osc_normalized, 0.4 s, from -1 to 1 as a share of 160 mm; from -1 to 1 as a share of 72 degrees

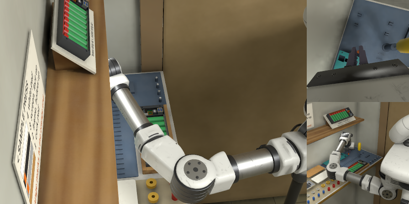R 743 -421 38, 16 -47 -87, -95 -32 0, 9. Camera 899 635 1021, -23 -69 -68, -95 32 0

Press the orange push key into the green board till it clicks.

[-0.258, 0.142, 0.078, 0.014, 0.021, 0.202, 0.85]
